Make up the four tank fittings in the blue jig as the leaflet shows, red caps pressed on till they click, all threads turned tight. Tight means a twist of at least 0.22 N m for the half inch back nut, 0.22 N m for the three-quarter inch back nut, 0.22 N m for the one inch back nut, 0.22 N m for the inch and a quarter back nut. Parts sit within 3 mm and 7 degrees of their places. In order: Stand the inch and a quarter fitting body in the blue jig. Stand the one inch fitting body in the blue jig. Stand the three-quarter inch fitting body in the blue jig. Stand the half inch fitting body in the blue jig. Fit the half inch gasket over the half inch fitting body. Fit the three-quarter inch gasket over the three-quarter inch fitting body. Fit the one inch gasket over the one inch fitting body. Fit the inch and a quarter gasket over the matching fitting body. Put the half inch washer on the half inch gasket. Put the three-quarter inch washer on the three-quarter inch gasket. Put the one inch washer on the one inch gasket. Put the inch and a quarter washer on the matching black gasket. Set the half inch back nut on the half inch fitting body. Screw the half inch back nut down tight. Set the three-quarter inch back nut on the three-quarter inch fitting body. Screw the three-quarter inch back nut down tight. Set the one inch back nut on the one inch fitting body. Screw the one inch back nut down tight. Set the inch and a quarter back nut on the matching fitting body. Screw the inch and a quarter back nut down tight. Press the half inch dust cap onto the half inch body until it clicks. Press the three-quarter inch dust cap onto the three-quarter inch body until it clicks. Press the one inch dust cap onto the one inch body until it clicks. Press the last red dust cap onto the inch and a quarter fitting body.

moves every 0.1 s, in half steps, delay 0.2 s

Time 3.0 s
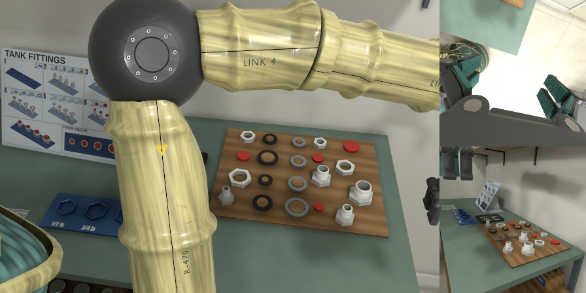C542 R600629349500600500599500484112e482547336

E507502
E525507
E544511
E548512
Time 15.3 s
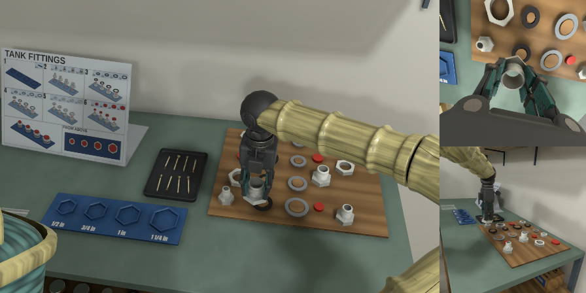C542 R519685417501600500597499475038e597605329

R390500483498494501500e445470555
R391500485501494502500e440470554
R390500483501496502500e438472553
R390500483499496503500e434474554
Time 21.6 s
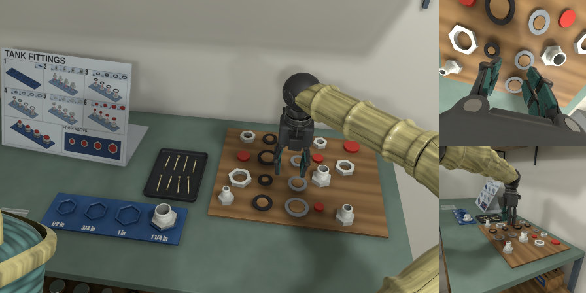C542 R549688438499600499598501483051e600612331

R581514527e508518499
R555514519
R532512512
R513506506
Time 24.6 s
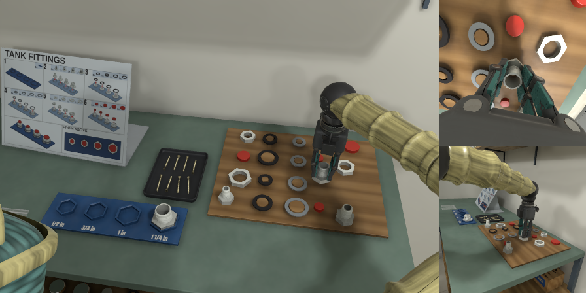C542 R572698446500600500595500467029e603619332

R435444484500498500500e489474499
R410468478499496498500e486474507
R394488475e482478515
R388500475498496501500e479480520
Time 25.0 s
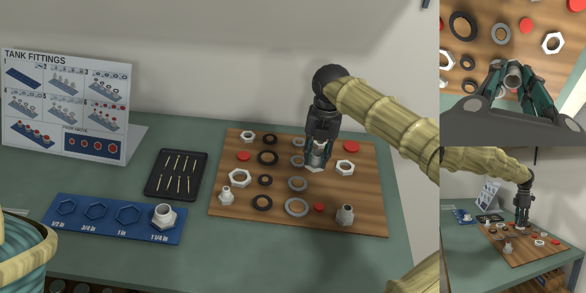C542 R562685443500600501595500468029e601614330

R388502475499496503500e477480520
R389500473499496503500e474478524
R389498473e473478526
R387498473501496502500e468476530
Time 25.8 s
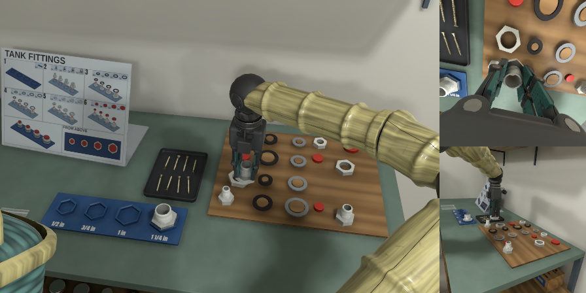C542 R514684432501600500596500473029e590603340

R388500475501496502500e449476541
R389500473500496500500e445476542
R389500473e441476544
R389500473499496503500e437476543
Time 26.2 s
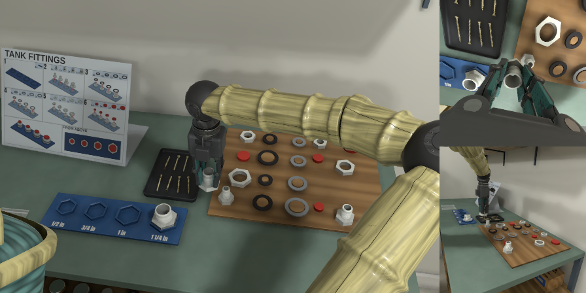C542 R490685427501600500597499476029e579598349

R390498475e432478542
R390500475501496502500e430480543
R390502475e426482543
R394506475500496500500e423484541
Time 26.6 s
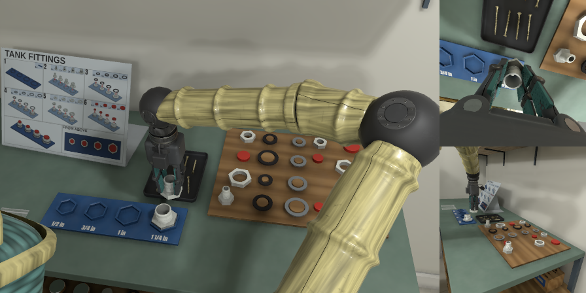C542 R466685421500600500598500478029e565592359

R403514476e427492540
R428532482499498503500
R454548490499498503500
R480546496
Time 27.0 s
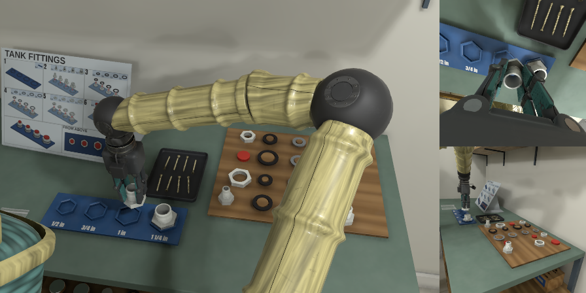C542 R444687416501600500598499481029e548588368

R493534498
R499516498e502510506
hold
hold
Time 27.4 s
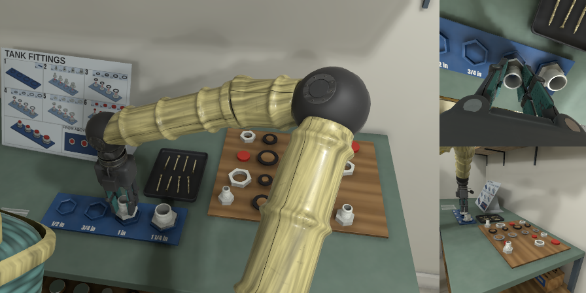C542 R440696415500600499598500481029e542591373

hold
hold
R500500500
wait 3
R500502500
R499506503
R499508504
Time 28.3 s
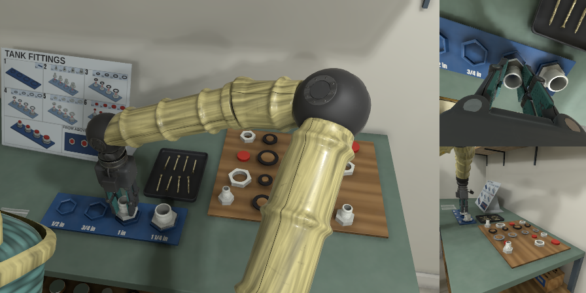C542 R440696415500600500598500481029e542591373

R499508504
R499508503
R499508503
R499508503
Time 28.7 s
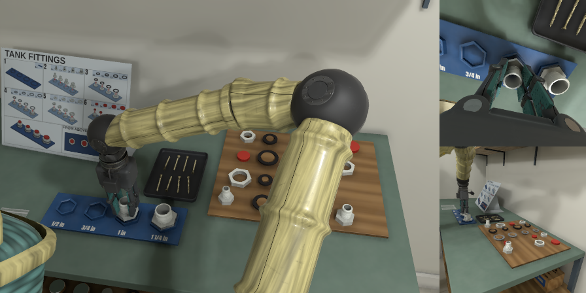C542 R440698416500600500598500481029e542592374

R499508504
R499508503
R498510501
R500510500
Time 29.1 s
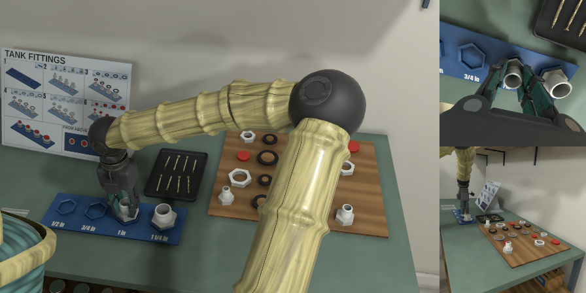C542 R440700417500600500598500481029e541593374

R500510500e504508505
R500508500500500500516e503506503
Re503504501
hold
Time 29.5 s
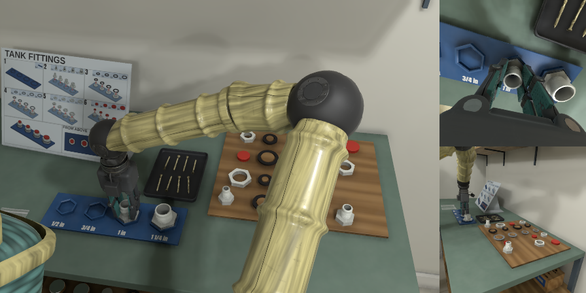C542 R440702417500600500598500481029e541594375

hold
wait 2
R500488500
R502474499
R506452500502500499500e512482481
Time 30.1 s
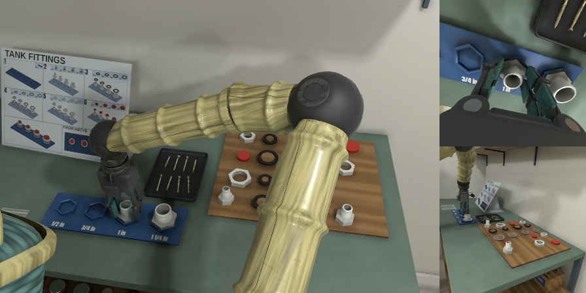C542 R440702417500600500598500481046e541595376

R516438499e524478473
R548446498e550484462
R582468497e574496456
R602486496e587506451
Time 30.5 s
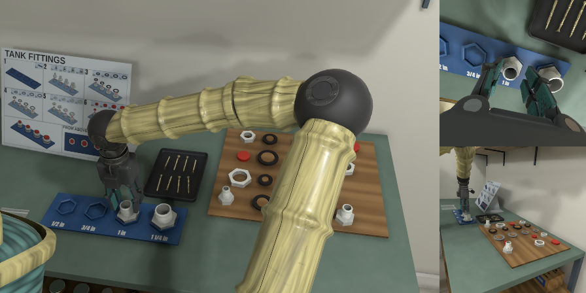C542 R441693417500600500598500481046e544591372

R607494497e587510447
R606498495e585516445
R606500495e582520444
R606498495e579520441
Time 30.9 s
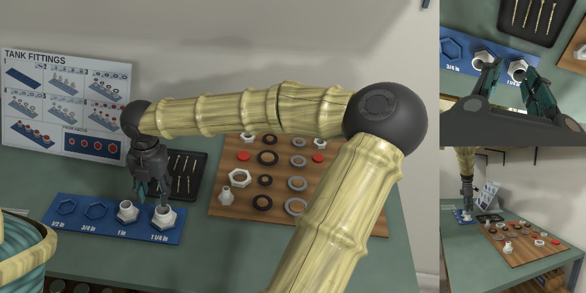C542 R462688416500600501598500481046e561591361

R607498497e576522438
R607498497e571526437
R606500495e569528436
R606498495499498498500e564528435
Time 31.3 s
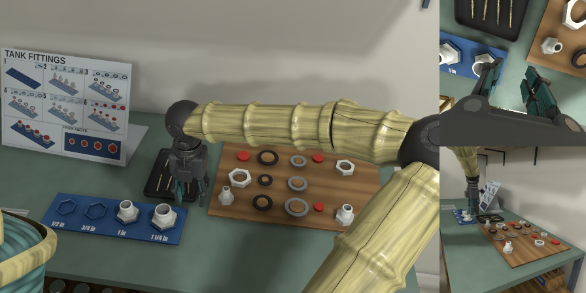C542 R485688415499600501598501482046e579596348

R607498497e560528435
R607498497e556532436
R607498497e554534435
R607498497e548534437
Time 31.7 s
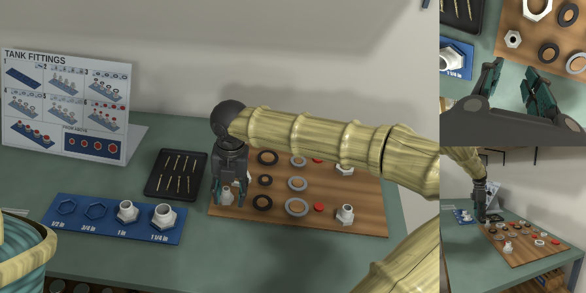C542 R509688414499600500598501482046e594603333

R607498497e544536438
R605498498e540536439
R607498497e537536441
R607498497e532534445
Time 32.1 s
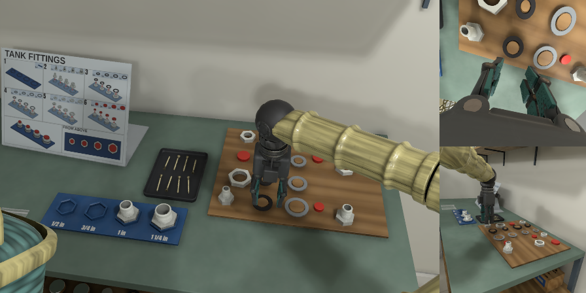C542 R532688413499600500598501483046e605611319

R607500497e529536448
R607502497e525536451
R603506498e523534456
R593510500e517528464
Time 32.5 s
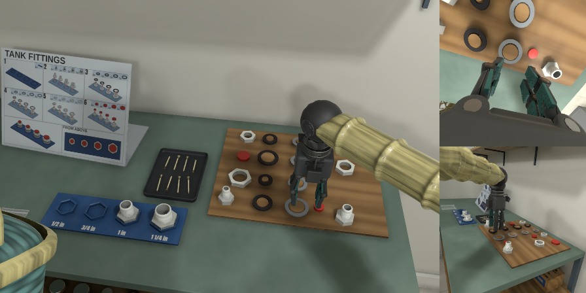C542 R556688412499600500598501483046e613620306

R578514500e514526472
R554512498
R532508500
R513504500
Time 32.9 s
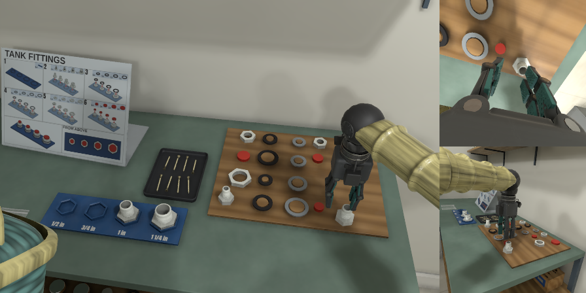C542 R576691411499600500598501483046e617627298

hold
R498498501
hold
hold
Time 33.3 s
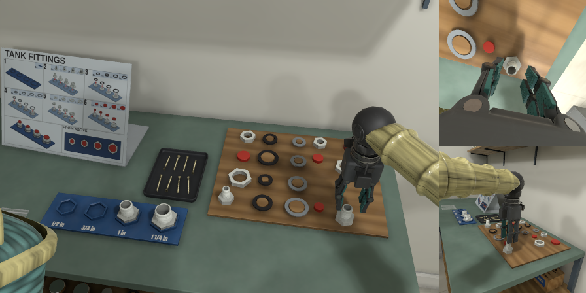C542 R580692411500600500598500483046e617628297

hold
R497502499500510500500
R496504501500520500500
R496510501500530500500
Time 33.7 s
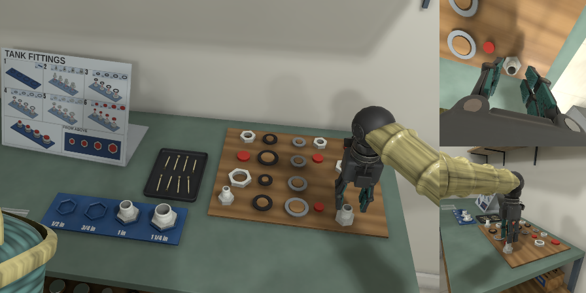C542 R580692411500600500598500482046e617628297

R496518501500534500500
R496532499502522499500
R498540501502508499500
R500536500500502500500
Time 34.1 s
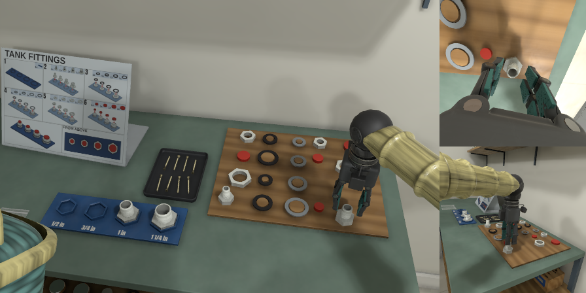C542 R580695411500600500592500461046e617628297

R498526501500500500473e503514503
R497512499
hold
hold
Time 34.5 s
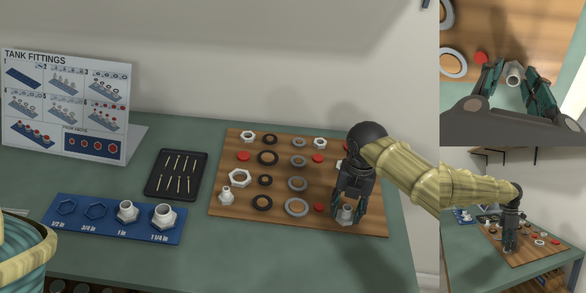C542 R580702411500600500592500460046e618630298

R498500501
hold
hold
hold
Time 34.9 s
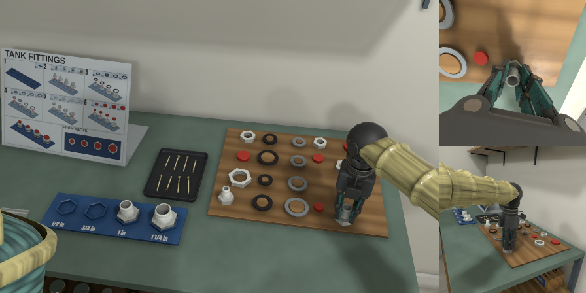C542 R580702411500600500592500460023e618630298

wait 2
R499488498
R499472498
R497450499
R492432501
R471430502
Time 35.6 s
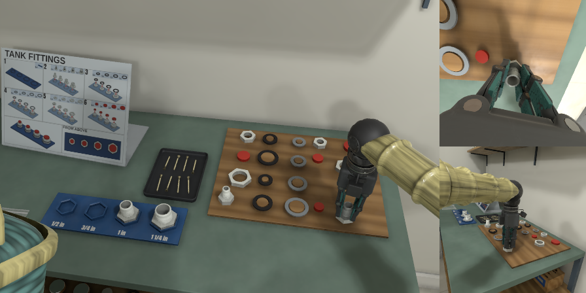C542 R580699411500600500592500460023e618630297

R444438502498498501500
R417464503498496501500e483468531
R398486505500496500500e480468541
R392500506500494500500e478470548
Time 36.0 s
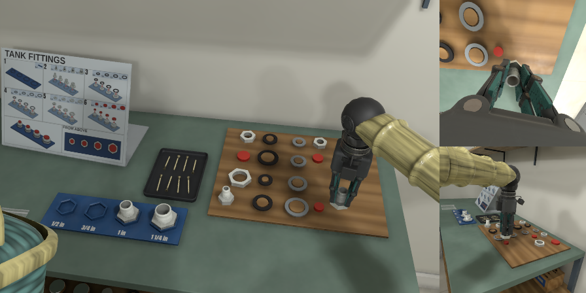C542 R572685411500600500592500461023e616623299

R389500504
R389502504501496502500
R390498506501496502500e466464556
R389498504501494502500e463466559
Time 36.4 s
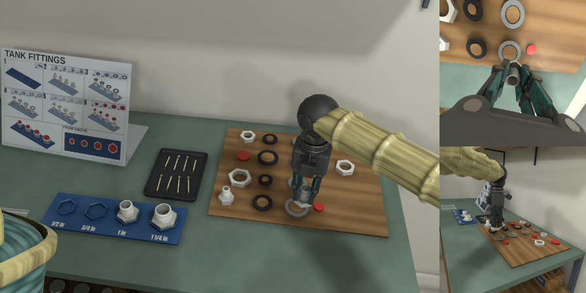C542 R549685413501600500593499464023e611616309

R389500504e460466561
R389502504501496502500e454466562
R390500506501494502500e450466564
R390500506e446466565
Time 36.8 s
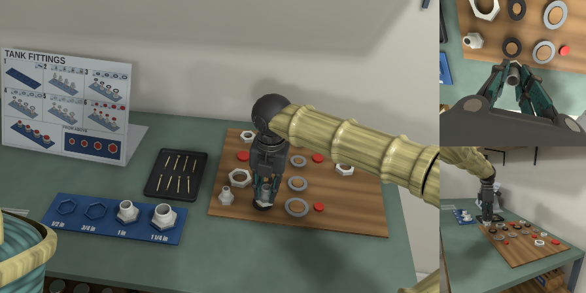C542 R525684414501600500594499467023e602607322

R389500504501496502500e443468566
R391500504499496503500e440470565
R392500506501494502500e436472565
R390500506e431476564
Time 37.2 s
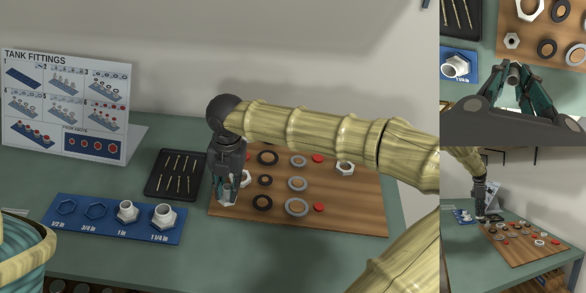C542 R501685415501600500595500470023e590600336

R390500506501496502500e427478563
R390500506498496501500e424478562
R389500504501494502500e422482561
R389500504501494502500e420484557
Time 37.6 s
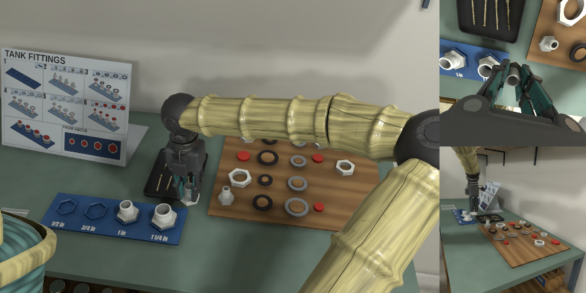C542 R478684416501600500596499474023e575594350

R392500506501496502500e417486554
R392500506501496502500e416490550
R392500506501496502500e413492549
R392500506500496500500e412494545
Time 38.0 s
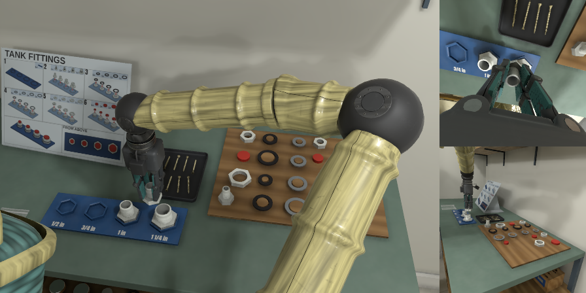C542 R454685417500600500597500477023e557590363

R392500506500496500500e411498543
R398508504501494502500e414502540
R410518503e423506535
R436536503501498502500e441516531
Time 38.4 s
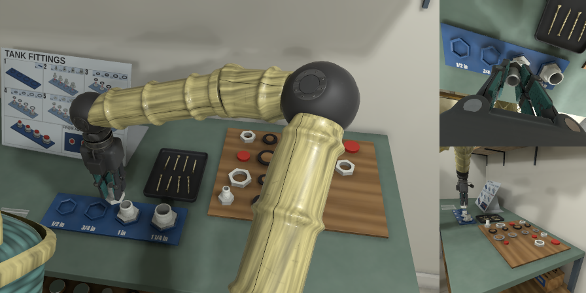C542 R431685419501600499598499480023e537588373

R461546503e460522526
R482542502e481518517
R494530500e493512511
R500516500
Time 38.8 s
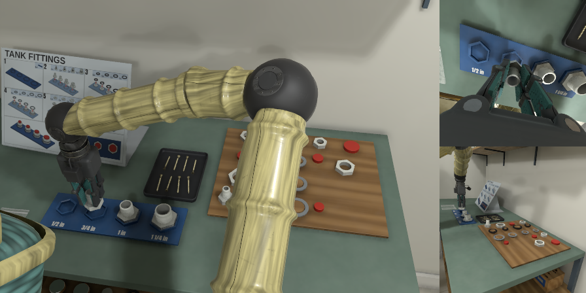C542 R418693419500600500598500482023e524591380

hold
hold
R499498498
hold
hold
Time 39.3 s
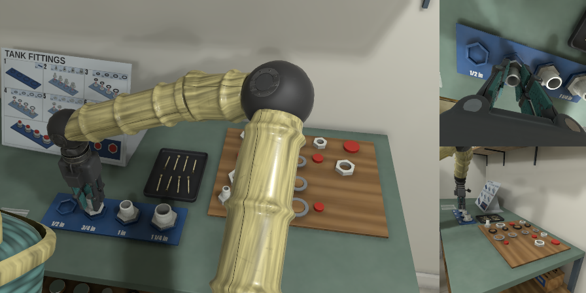C542 R418696419500600500598500482023e523593381

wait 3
R501502502500498500500
R499506503
R499508504
R499508504
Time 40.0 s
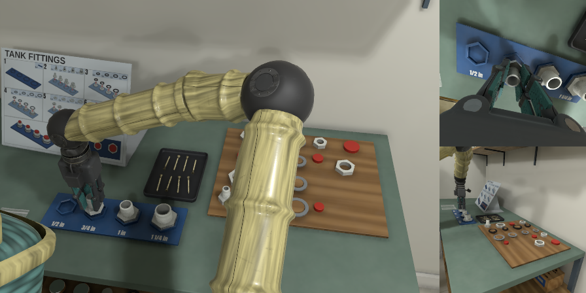C542 R418696419500600500598500483023e523593381

R499508503
R499508503
R499508503
R499508503
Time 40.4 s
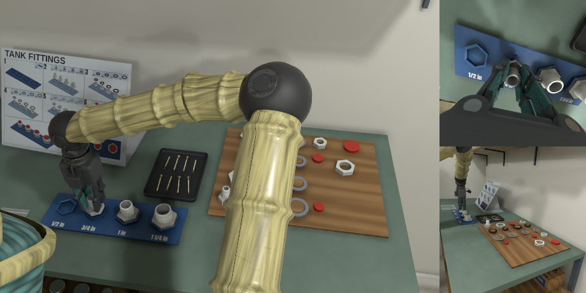C542 R418698420500600500598500483023e522594382

R501508502
R501510502
R500510500
R500510500e499508504
